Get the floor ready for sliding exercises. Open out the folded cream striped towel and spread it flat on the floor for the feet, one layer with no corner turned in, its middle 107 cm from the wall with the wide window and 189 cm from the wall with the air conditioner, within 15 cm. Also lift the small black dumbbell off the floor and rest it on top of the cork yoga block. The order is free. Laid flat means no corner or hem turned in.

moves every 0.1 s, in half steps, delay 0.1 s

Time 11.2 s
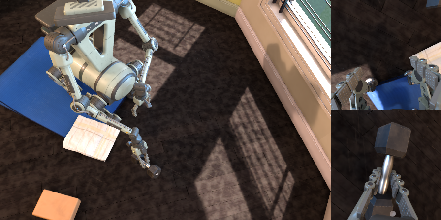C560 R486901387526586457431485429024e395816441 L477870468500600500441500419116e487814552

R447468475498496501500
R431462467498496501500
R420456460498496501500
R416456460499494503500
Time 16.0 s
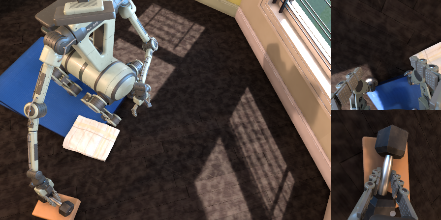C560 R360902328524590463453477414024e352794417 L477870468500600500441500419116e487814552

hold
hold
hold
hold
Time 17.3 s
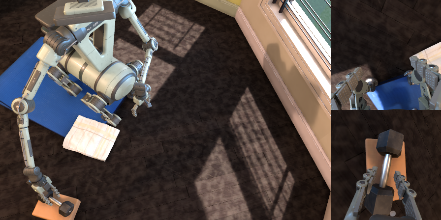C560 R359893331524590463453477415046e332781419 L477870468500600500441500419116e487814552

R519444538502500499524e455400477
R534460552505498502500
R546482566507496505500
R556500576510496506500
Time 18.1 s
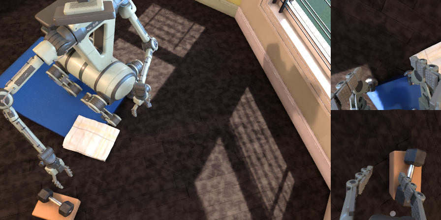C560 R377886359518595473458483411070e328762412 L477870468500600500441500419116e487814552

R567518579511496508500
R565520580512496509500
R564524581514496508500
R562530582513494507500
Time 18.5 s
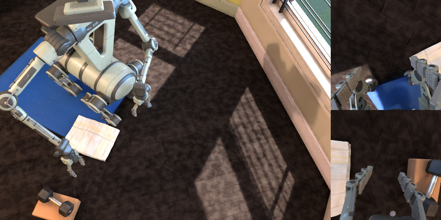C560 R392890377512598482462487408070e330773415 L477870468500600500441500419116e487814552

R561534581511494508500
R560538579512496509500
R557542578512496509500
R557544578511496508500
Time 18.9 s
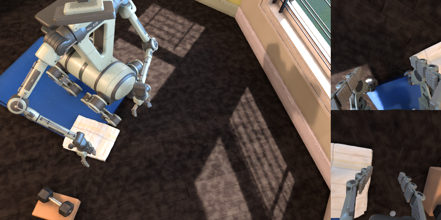C560 R405898394506599491466493406070e337788420 L477870468500600500441500419116e487814552

R555542577511496508500
R544536562510496506500
R535526547507496505500
R520514528504498503500
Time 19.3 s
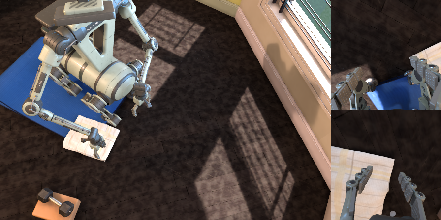C560 R416907409501600499469499405070e347799425 L477870468500600500441500419116e487814552

R507506512
R501502502
hold
hold
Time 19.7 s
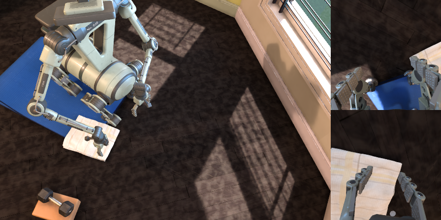C560 R418908412500600500469500405070e348800426 L477870468500600500441500419116e487814552

hold
R500500500
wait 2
R501510502
R501522502
R500538500
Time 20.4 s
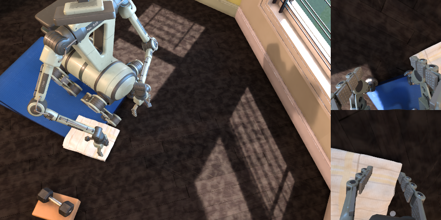C560 R418910412500600500469500405070e349801426 L477870468500600500441500419116e487814552

R499552498
R500558500
R500554500
R500540500
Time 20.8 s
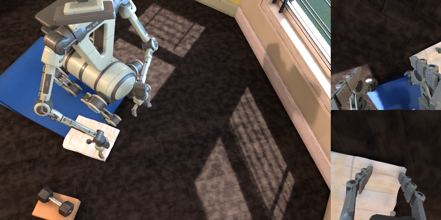C560 R418922412500600500469500405070e355807430 L477870468500600500441500419116e487814552

R500528500500500500490
R500516500
R499516503502500499490
R498514505502500499490
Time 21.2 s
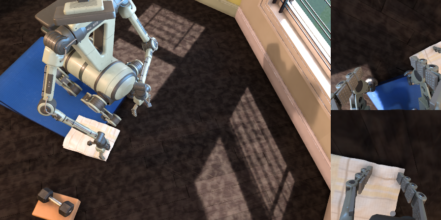C560 R418925411500600500470500405071e357808431 L477870468500600500441500419116e487814552

R498512505500500500490
R494514501499500503490
R493514499499500503490
R494514501498500501490
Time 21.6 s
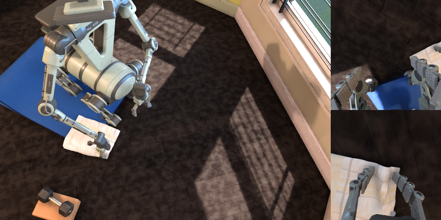C560 R419925412500600501470501405062e357808431 L477870468500600500441500419116e487814552

R494514501498500501490
R494514501497500502490
R492514498497500502490
R493514499
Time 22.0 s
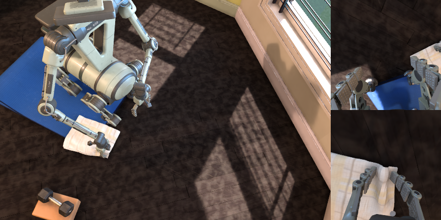C560 R419925412501600502470502405055e357808431 L477870468500600500441500419116e487814552

hold
hold
hold
hold
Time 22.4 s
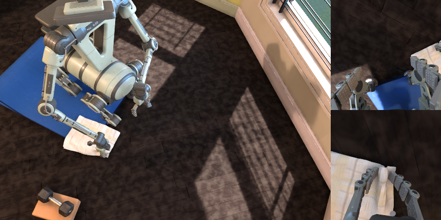C560 R419925412501600501470502405049e357808431 L477870468500600500441500419116e487814552

hold
hold
hold
hold
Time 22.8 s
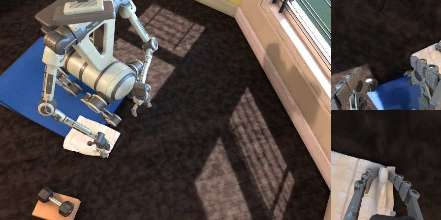C560 R419925412501600501470501405048e357808431 L477870468500600500441500419116e487814552

hold
hold
hold
hold
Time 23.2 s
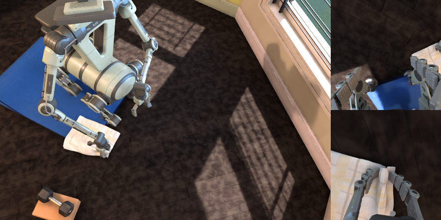C560 R419925412501600501470501405048e357808431 L477870468500600500441500419116e487814552

hold
hold
hold
hold
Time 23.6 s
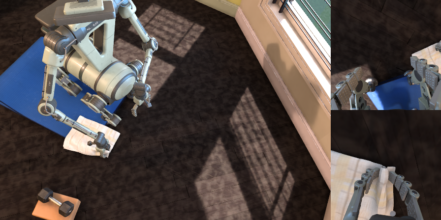C560 R419925412501600501470501405048e357808431 L477870468500600500441500419116e487814552

hold
hold
hold
hold
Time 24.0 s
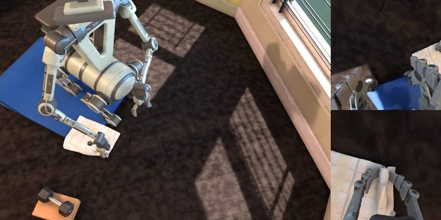C560 R419925412501600501470501405048e357808431 L477870468500600500441500419116e487814552

hold
hold
hold
hold
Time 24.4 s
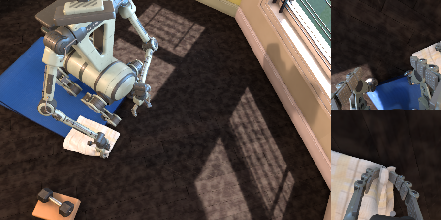C560 R419925412501600500470501405048e357808431 L477870468500600500441500419116e487814552

hold
hold
hold
hold
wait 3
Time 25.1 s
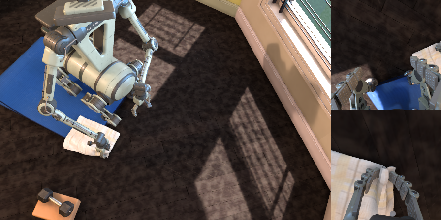C560 R419925412501600500470501405048e357808431 L477870468500600500441500419116e487814552

hold
hold
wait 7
R496508500498502501490
R496508500498502501490
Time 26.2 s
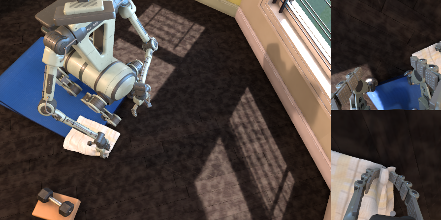C560 R419925412501600500470501405048e357808431 L477870468500600500441500419116e487814552

R496508500499500503490
hold
hold
hold
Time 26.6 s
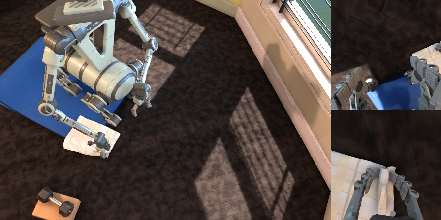C560 R419925412500600500470500405048e357808431 L477870468500600500441500419116e487814552

hold
R496508500500500500490
hold
hold
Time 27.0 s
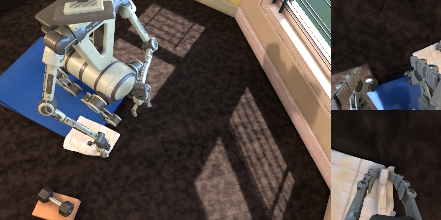C560 R419925412500600500470500405039e357808431 L477870468500600500441500419116e487814552

hold
hold
hold
hold
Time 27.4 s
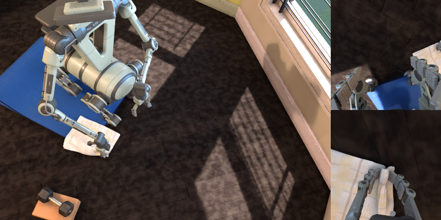C560 R419925412500600501470501405038e357808431 L477870468500600500441500419116e487814552

hold
hold
hold
hold
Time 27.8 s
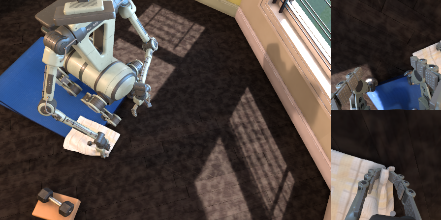C560 R419925412500600501470501405038e357808431 L477870468500600500441500419116e487814552

hold
hold
hold
hold
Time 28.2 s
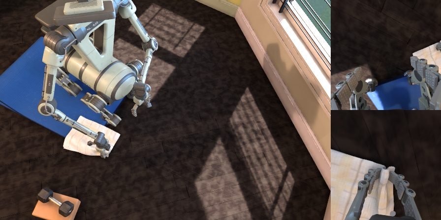C560 R419925412500600501470501405038e357808431 L477870468500600500441500419116e487814552

hold
hold
hold
hold
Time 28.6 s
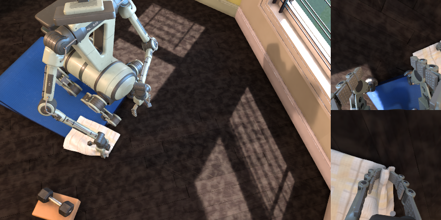C560 R419925412500600501470501405038e357808431 L477870468500600500441500419116e487814552

hold
hold
hold
hold
hold
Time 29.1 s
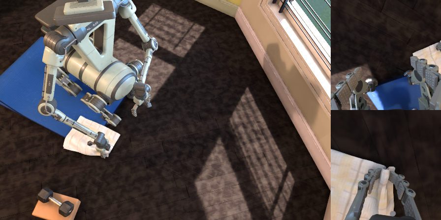C560 R419925412500600501470501405038e357808431 L477870468500600500441500419116e487814552

hold
hold
hold
hold
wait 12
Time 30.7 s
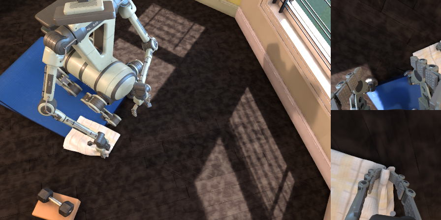C560 R419925412500600501470501405038e357808431 L477870468500600500441500419116e487814552

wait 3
R496508500498500501490
R496508500498500501490
R496506500498500501490
R496504500499500503490
R497504502501500502490
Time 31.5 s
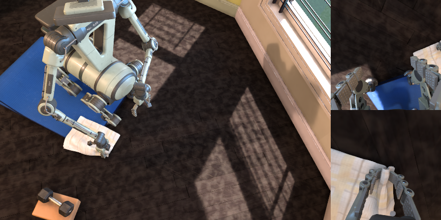C560 R418925412500600500470500405032e357808431 L477870468500600500441500419116e487814552

R497506502500500500490
R497506502500500500490
R497506502500500500490
R497506504500500500490
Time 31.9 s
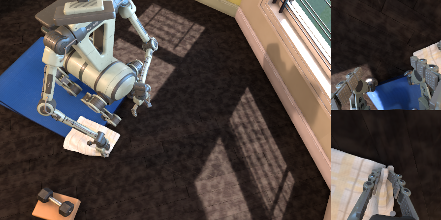C560 R418924412500600500470500405023e356808431 L477870468500600500441500419116e487814552

R497508504500500500490
R497508502500500500490
R497508502500500500491
R497510502501500502492
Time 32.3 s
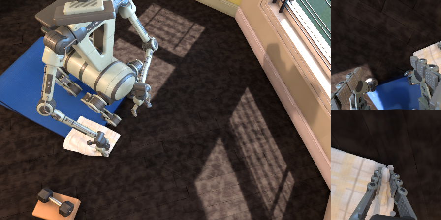C560 R418923412500600500470500405015e356807431 L477870468500600500441500419116e487814552

R497510504501500502493
R497506504500500500494
R496494505500500500494
R493476504502500499495
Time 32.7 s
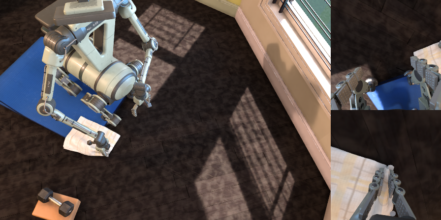C560 R418923412500600499470499405011e355807430 L477870468500600500441500419116e487814552

R490456503
R490444503
R492450502
R494464501
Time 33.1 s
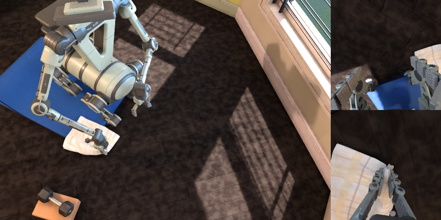C560 R416913413500600500470500405011e348802427 L477870468500600500441500419116e487814552

R498480501
R498494501
hold
hold
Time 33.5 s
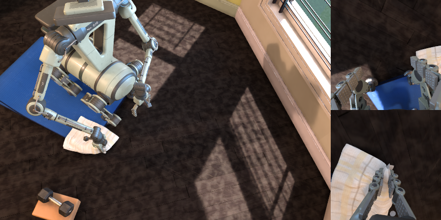C560 R416910413500600500470500405011e347800426 L477870468500600500441500419116e487814552

hold
hold
hold
hold
R501500502
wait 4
R502494499498498501500 L502498499497502499460
R503486498498496501500 L504496495495504498460
